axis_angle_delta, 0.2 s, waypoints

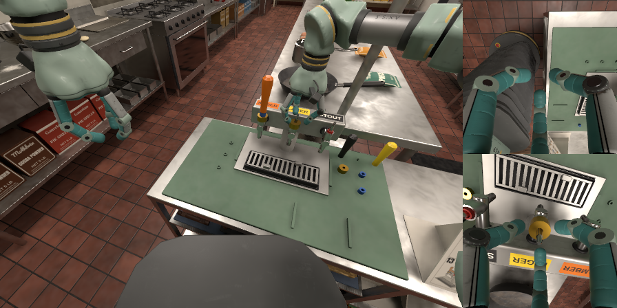R 569 -199 1034, -1 0 -100, 59 81 -1, 44, tips 0 -30 147, 25 15 146, -25 15 146. L 376 230 1146, 0 0 -100, 98 17 0, 28, tips 0 22 147, 19 -11 146, -19 -11 146. Base. Head 0 48. Camera 106 0 1381, 67 0 -75, 0 -100 0

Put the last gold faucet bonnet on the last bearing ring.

right position: -0.9 -2.2 4.7; rotation: -0.07 0.12 -0.99 0.5; gripper: 4.5; thumb: 0.0 0.0 0.0; index: 0.1 0.0 0.0; middle: -0.1 0.1 0.0
left position: 0.0 0.1 0.0; gripper: 2.7; thumb: 0.0 0.0 0.0; index: -0.1 0.0 0.0; middle: 0.0 0.0 0.0
